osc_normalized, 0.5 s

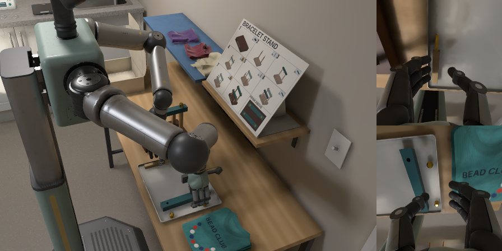R 379 -334 101, 0 0 -100, -1 -100 0, 40, tips 0 -30 145, 23 28 147, 0 28 146, -23 28 147. L 335 -36 51, 0 0 -100, 0 -100 0, 34, tips 0 27 145, 23 -25 146, 0 -25 146, -23 -25 146. Base. Camera -17 -1105 1113, 33 72 -61, 92 -39 3

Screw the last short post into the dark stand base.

[0.000, 0.000, 0.000, 0.000, 0.000, 0.000, 0.37, 0.000, 0.000, 0.000, 0.000, 0.000, 0.000, 0.000, 0.000, 0.000, 0.000, 0.000, 0.000, -0.002, -0.003, -0.087, 0.000, 0.000, 0.000, 0.46, 0.000, 0.000, 0.000, 0.000, 0.000, 0.000, 0.000, 0.000, 0.000, 0.000, 0.000, 0.000, 0.000, 0.000, 0.000]
